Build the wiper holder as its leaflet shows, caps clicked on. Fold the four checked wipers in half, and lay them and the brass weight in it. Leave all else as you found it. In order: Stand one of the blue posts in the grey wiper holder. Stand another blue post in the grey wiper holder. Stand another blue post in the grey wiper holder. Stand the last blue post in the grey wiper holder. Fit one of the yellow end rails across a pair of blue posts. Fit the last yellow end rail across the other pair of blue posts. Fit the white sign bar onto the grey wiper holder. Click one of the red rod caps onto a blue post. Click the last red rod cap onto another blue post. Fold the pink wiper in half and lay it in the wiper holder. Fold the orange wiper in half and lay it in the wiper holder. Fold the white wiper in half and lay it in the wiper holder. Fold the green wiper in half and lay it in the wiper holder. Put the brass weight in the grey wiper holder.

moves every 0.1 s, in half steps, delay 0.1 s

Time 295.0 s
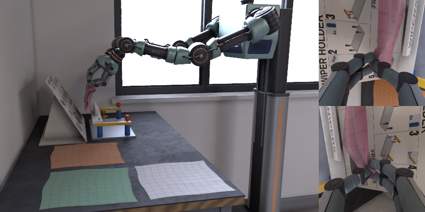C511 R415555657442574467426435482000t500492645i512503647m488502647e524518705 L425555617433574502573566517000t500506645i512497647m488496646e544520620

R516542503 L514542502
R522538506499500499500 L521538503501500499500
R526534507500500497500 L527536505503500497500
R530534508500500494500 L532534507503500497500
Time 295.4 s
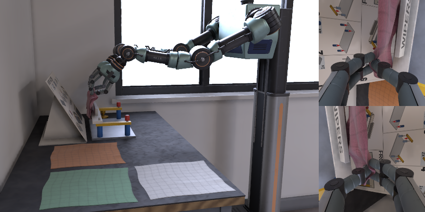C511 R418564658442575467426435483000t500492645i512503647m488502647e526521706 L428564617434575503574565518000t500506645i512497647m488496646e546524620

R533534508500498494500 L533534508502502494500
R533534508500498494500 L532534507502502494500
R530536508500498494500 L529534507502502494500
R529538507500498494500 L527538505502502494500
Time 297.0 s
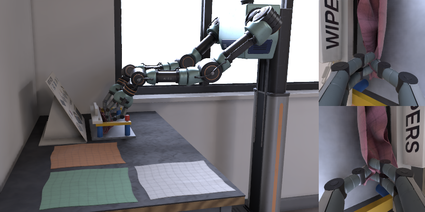C511 R435595662456583466417448481000t500492645i512503647m488502647e536536709 L444595621445583510583553520000t500506645i512497647m488496646e556538621

R504498501
hold
hold
hold
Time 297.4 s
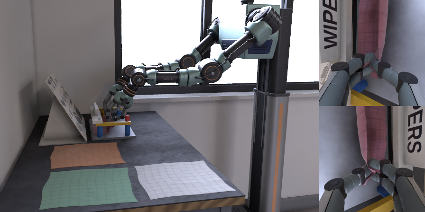C511 R435595662456583466417448481000t500492645i512503647m488502647e536536709 L445595621445583510583553520000t500506645i512497647m488496646e557538621

R507500504501498499500 L507502501
R514504505 L513506503500500497500
R522510506500498497500 L520510504501502496500
R524512506500500494500 L524510506502502494500
R527512508500500494500 L529514507502500494500
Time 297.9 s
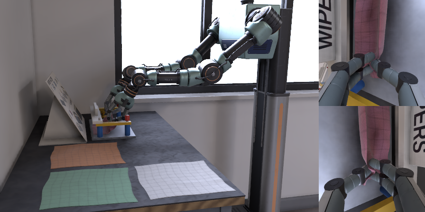C511 R437596662457584466416449480000t500492645i512503647m488502647e537538709 L446596622446584511584551520000t500506645i512497647m488496646e558539622

R530514508501498493500 L532518507502500494500
R533516508501498493500 L532516507502502494500
R533514508501500493500 L532514507502502491500
R530512508501500493500 L530510505502500491500
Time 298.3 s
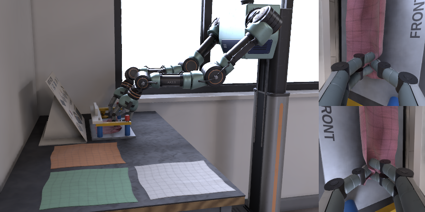C511 R443600664462586466414453479000t500492645i512503647m488502647e541542710 L452600623450586513586547520000t500506645i512497647m488496646e561543623

R527510508501500490500 L530512505502500491500
R523508507 L524508506502500494500
R519504506501500496500 L517504505502500494500
R511502502 L511502502
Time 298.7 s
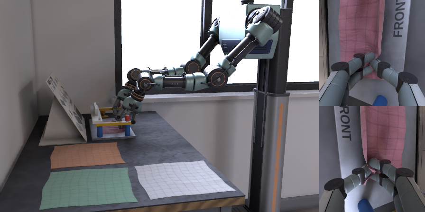C511 R448602665466588467412458479000t500492645i512503647m488502647e543544710 L458603624455588514588542521000t500506645i512497647m488496646e564545624

hold
hold
hold
Lt500470480m500523487
R501496501t500520487i500486491m500486491 Lt500480487i500515490m500513492
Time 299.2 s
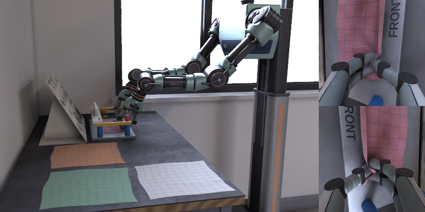C511 R449603665467588467411459479000t500492645i512503647m488502647e544545710 L459603625456589515589540521000t500506645i512497647m488496646e564545624

Rt500499497i500506498m500507498 L503496500t500502497i500494497m500494498
Rt500484500i500520500m500521500 Lt500518500i500479499m500480500
Rt500480501i500522500m500524501 Lt500522501i500477500m500478501
Rt500482502i500519501m500520501 Lt500520502i500480501m500481502
Rt500492500i500509500m500509500 Lt500508501i500491501m500492501
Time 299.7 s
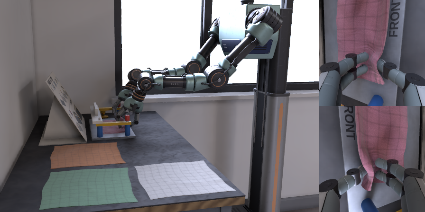C511 R449603666467588467411459478020t500480645i512518646m488517646e544545710 L459603624456589515589540521020t500519645i512482646m488482646e564545624

Rt500495501i500502500m500502500 Lt500504500i500498500
Rt500496501 Lt500503501
R503500500 Li500501500m500501500
Rt500495501 L501498501t500504501
R503498500 Lt500504501
Rt500495502 L501498501t500504501
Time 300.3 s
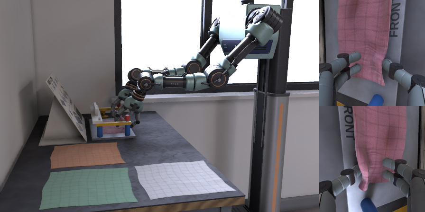C511 R449602666467588467411459479034t500475645i512526646m488526646e544545710 L459602624456589515589540521034t500526645i512474646m488474647e564545624

R503498500t500495502 Lt500504501
R503498500 L501496501
R503498500 Lt500504501
R503496500t500491501i500504500m500504500 L501496501t500508501i500496500m500495500
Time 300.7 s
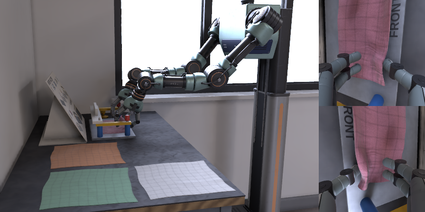C511 R449602666467588467411459478036t500473646i512526646m488526646e544545710 L459602625456589515589540521036t500527645i512474646m488474647e564545624

R503490500t500481500i500513500m500513500 L503488500t500518500i500487500m500487500
R506482500t500471498i500521500m500521500 L504480501t500529499i500479500m500479500
R507470501t500468497i500521500m500521500 L506470500t500532497i500479500m500479500
R507460501t500475496 L507460501t500519498
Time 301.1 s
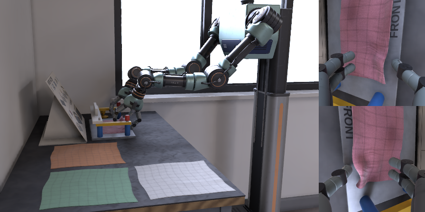C511 R449600665467589467411459478071t500452646i512540647m488540647e544545710 L459600625456589515589540521071t500548646i512460647m488460647e564545624

R509454502t500496500 L509454502t500501500
R511454502500500497500t500508502 L511454502t500492502
R514454505502500491500t500512502 L516456500501500493500
R516454506505500486500 L518456500502500486500t500495501
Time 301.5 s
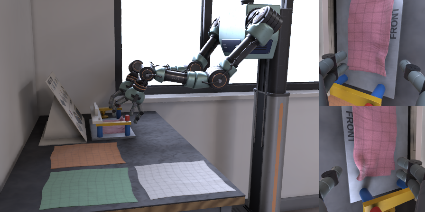C511 R451591666468589467411460479090t500443645i512550646m488550647e546546710 L461591625456589515589540521088t500555645i512450647m488450647e565546625

R519456506507500483500 L518456500502500480500t500498500
R520460507509500481500 L521458500502500480500
R522460509509500481500 L524460500500500482500
R523460510507502483500 L527458500500500482500
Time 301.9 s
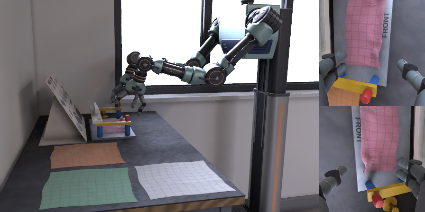C511 R455583667479594472407472477085t500448645i512550646m488550647e543543708 L465583625468594516593528522085t500552646i512450647m488449647e562543625

R525460508507502483500 L527460500502500480500
R525460508507500483500 L526458501502500480500
R520462507507500483500 L524464500500498482500
R519466506506502484500 L521466500502498483500
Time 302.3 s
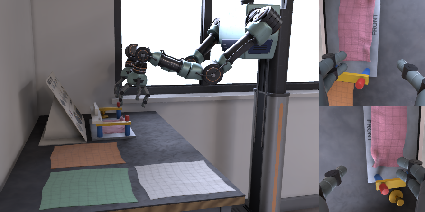C511 R460575669491597477404485477085t500448645i512550646m488550647e539539707 L470575625481597516596515522085t500552646i512450647m488449647e558540624

R516472506505500486500 L518472500502500486500
R514478505504500490500 L514478499501500490500
R509488502 L508488499
hold
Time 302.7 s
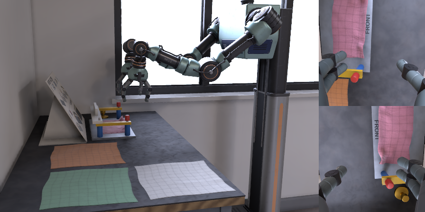C511 R462570670499598480403494477085t500448645i512550646m488550647e536535706 L473571625489598517597507523085t500552646i512450647m488449647e556537624

hold
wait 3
L503500500
hold
hold
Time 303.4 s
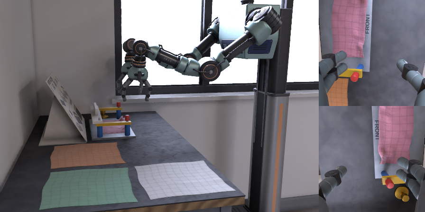C511 R462570670499598480403494477085t500448645i512550646m488550647e536535706 L473570625489598517597507523085t500552646i512450647m488449647e555537624

hold
B501502500
B505507500
R503498500 B510516500
B516525500
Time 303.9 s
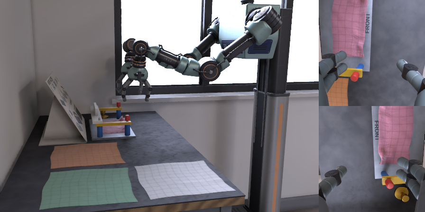C511 R462570670499598480403494477085t500448645i512550646m488550647e536535705 L473570624489598517597507523085t500552646i512450647m488449647e555537622

R499500492501500499500 B522533499
R501498493 B527540499
B531546500
B534552500
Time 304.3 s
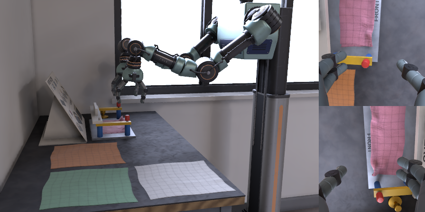C511 R457570656499598480403495477085t500448645i512550646m488550647e530535691 L467571610489598517597507523085t500552646i512450647m488449647e549537609

B536556499
B538559499
B539560500
B540560500
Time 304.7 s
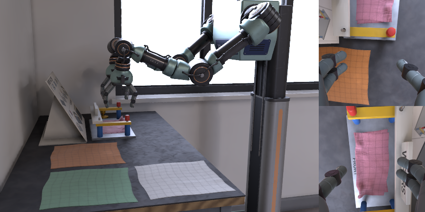C511 R447570631499598480403495477085t500448645i512550646m488550647e520535666 L458570585489598517597507522085t500552646i512450647m488449647e540537584

B540561499
B538558499
L503498503 B535554499
B532549500
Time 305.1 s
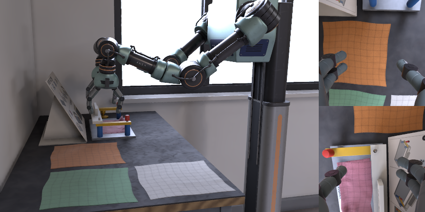C511 R436570603499598480403495477085t500448645i512550646m488550647e510535639 L447571557490598517597507522085t500552646i512450647m488449647e529537556

B529545500
B525538500
B520530499
B515523500
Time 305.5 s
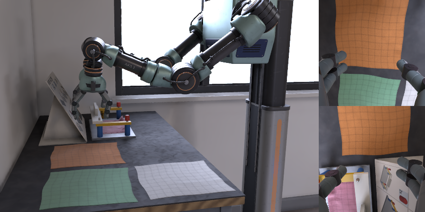C511 R428570582499598480403495477085t500448645i512550646m488550647e502535618 L439571536490598517597507522085t500552646i512450647m488449647e521537536

B510514500
hold
hold
hold
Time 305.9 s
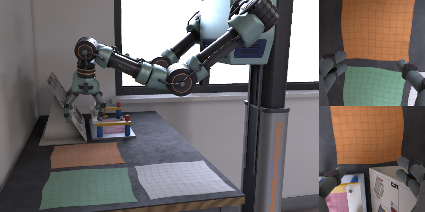C511 R425570575499598481403495477085t500448645i512550646m488550647e499535611 L436571529489598517597507522085t500552646i512450647m488449647e518537528

hold
hold
R501500496t500498500i500502500m500502500 L501502496t500501500i500498500m500499500
R501506499t500490500i500510500m500511500 L501506499t500510500i500490500m500490500
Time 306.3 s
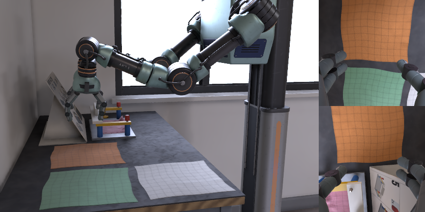C511 R425570576499598480403495477085t500448645i512550646m488550647e499535611 L436570530489598517597507522085t500552646i512450647m488449647e518537529

R504516501503500500500t500487500i500513500m500513500 L504514501499500499500t500513500i500487500m500487500
R506526500t500490500m500511500 L506524500497500497500i500489500
R504534496503500500500 L506534500497500497500
R502540494506500500500 L503540497497498497500
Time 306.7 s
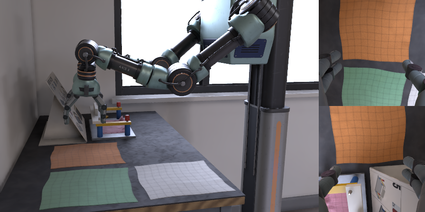C511 R426573575500598481403495477108t500437645i512562647m488562647e499535611 L436574530490598516597506522108t500563646i512438647m488438647e518537529

R504544496 L504544496497498497500
R504544496506498500500 L504544496497498497500
R504544496 L505544497496500496500
R504544496506500500500 L504544498496500496500
